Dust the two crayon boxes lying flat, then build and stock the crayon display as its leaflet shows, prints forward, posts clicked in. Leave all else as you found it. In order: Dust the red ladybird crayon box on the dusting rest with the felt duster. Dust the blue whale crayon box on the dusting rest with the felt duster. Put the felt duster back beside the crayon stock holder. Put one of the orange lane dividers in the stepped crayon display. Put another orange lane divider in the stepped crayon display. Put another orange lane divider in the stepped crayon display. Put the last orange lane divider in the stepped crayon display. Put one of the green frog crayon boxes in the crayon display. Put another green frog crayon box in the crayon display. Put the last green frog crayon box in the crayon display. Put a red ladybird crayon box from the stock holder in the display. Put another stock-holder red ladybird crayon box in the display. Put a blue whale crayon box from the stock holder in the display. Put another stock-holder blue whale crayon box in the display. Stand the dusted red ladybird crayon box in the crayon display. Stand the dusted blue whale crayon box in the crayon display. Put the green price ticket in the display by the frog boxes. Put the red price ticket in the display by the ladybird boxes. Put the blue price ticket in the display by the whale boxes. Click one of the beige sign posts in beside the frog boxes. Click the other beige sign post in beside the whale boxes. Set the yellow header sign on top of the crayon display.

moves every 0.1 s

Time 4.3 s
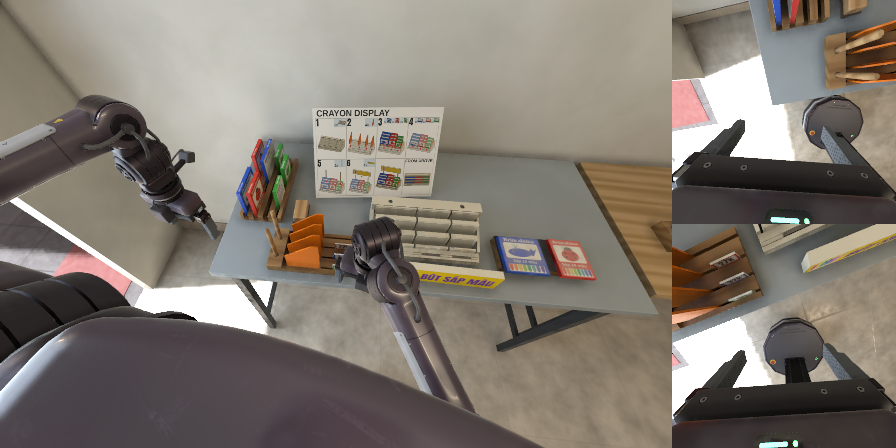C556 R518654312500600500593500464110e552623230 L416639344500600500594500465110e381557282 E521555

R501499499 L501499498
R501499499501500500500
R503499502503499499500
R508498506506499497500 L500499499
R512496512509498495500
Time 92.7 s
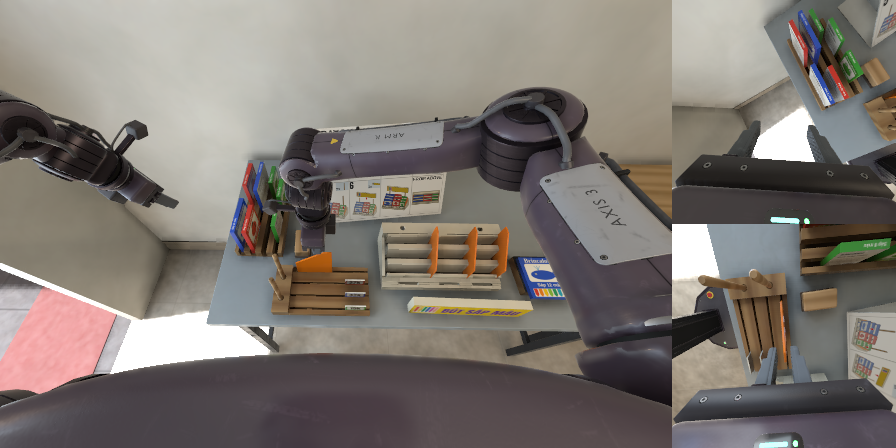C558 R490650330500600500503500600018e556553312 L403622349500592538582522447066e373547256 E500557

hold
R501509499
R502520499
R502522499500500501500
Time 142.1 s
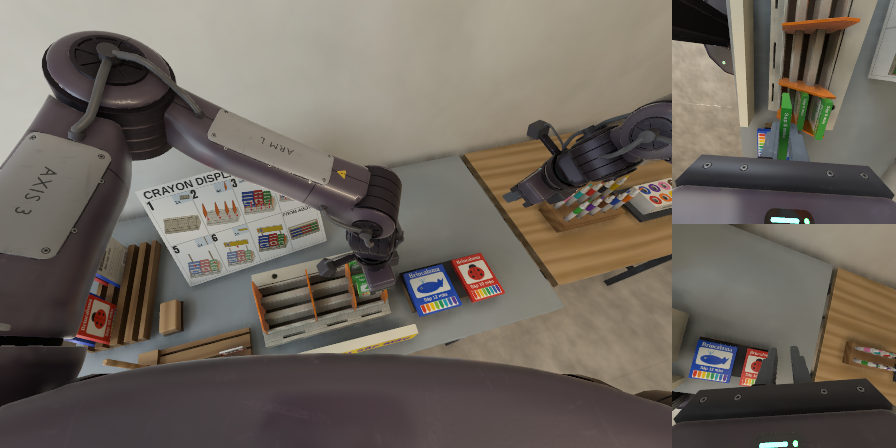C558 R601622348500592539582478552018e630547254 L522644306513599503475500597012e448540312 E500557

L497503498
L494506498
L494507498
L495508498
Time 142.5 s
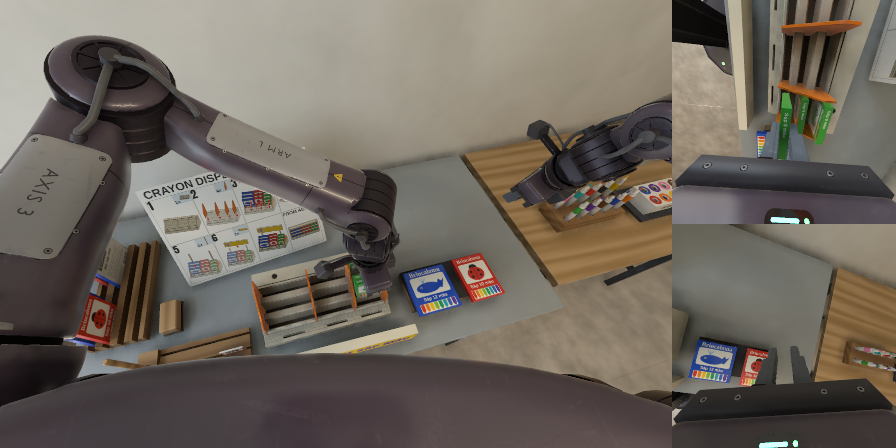C558 R601622348500592539583478552018e630547254 L521646306513599503475500597012e447541312 E500557

L499511499499500504500
L504514500498500508500
L506517500498500509500
L504519500499500507500
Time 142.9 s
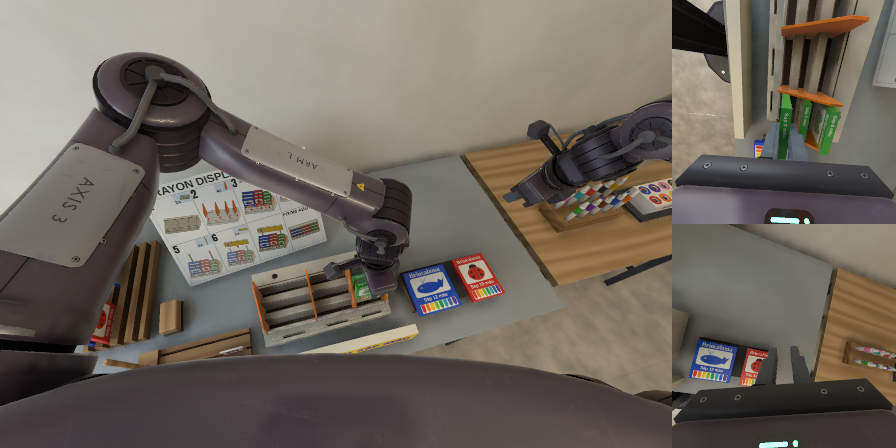C558 R601622348500592539583478552018e630547254 L522653306503600500475500597012e456545311 E500557

L502522500
L499525499
L498525499
L499522500e506519498
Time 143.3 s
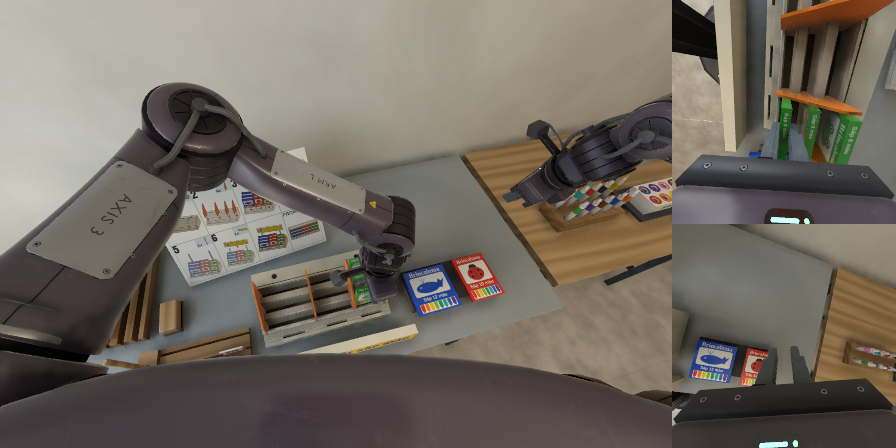C558 R600622348500592539582478552018e630547254 L523664307500600500475500597012e461552311 E500557

L500516499e503519498
L500511499500500500500e501517498
L499505499
L498501499
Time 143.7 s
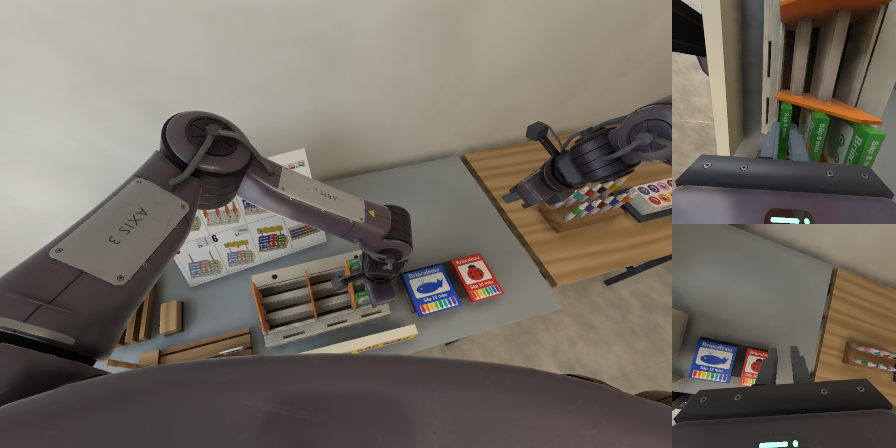C558 R600623348500592539583478552018e630547254 L523670307500600500475500597012e461559310 E500557

hold
hold
L499499499
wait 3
L499499499500500500510
hold
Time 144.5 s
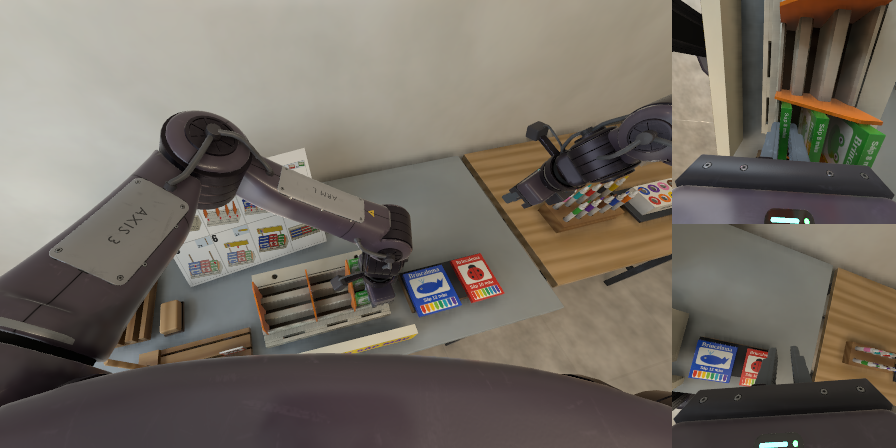C558 R600623348500592539582478552018e630547254 L523670307500600500475500597012e461559310 E500557

hold
hold
hold
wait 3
L499488499
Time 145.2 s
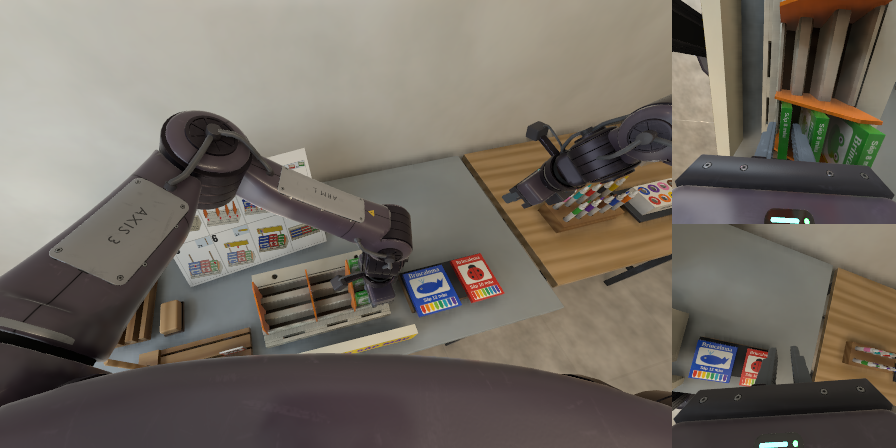C558 R600623348500592539583478552018e630547254 L523670307500600500475500597022e461559310 E500557

L499476499
L498470499
L496469499500499500500
L488468503500494500500
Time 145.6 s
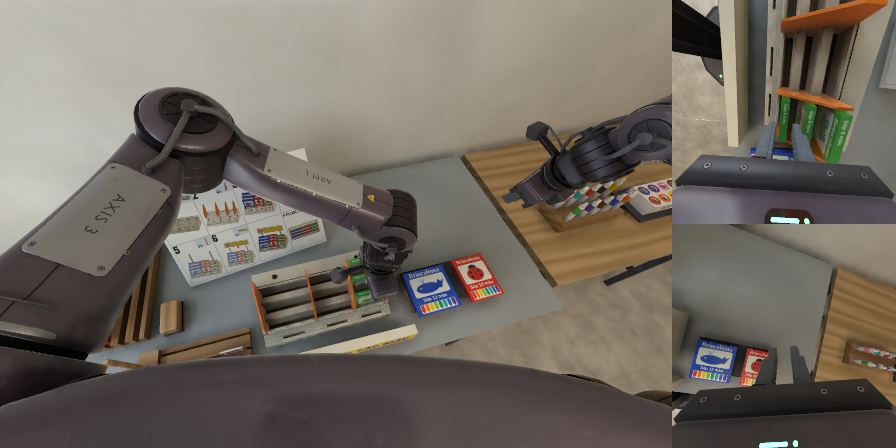C558 R600623348500592539582478552018e630547254 L523660307501600500475500597022e458552311 E500557

L479469508500488500500
L465473514500480500500
L453479518500474500500
L447490521500472500500
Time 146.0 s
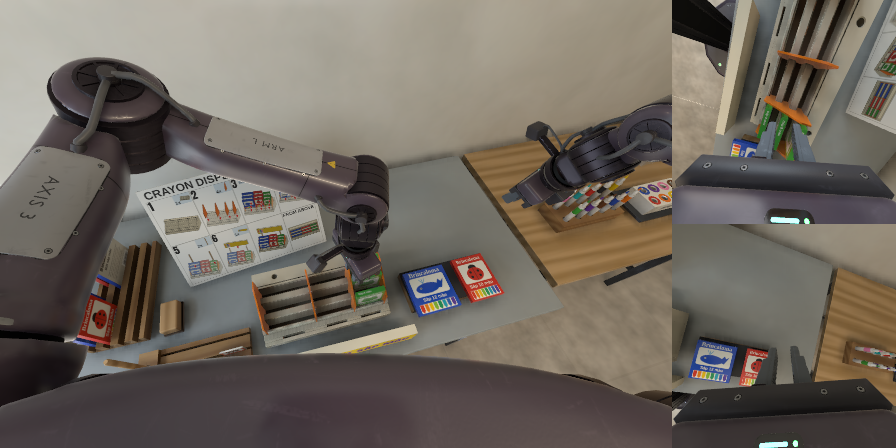C558 R600623348500592539582478552018e629547254 L508646313501600501448500585022e441545312 E500557

L445501522499472500500
L446508522499473500500
L447511522500474501500
L450512520500475501500e465504489
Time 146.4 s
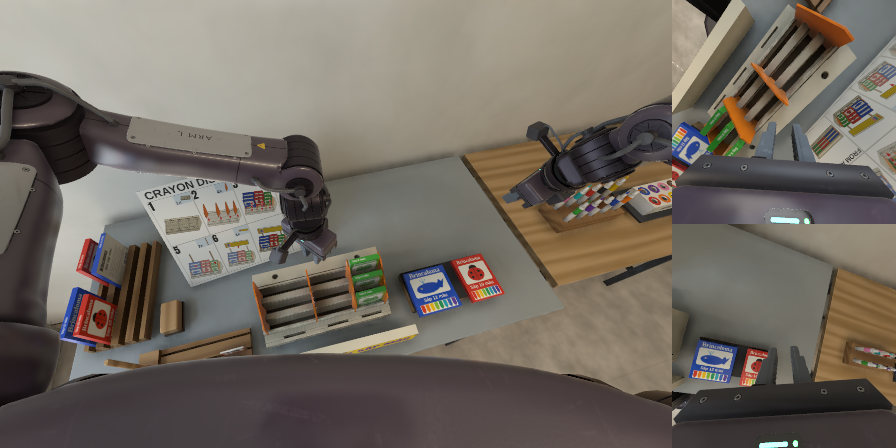C558 R601623348500592539582478552018e630547254 L488648322501600500420501561022e420547308 E500557

L453511518500477500500e470503487
L462508515501482500500
L471506511500487500500
L485502505500493500500
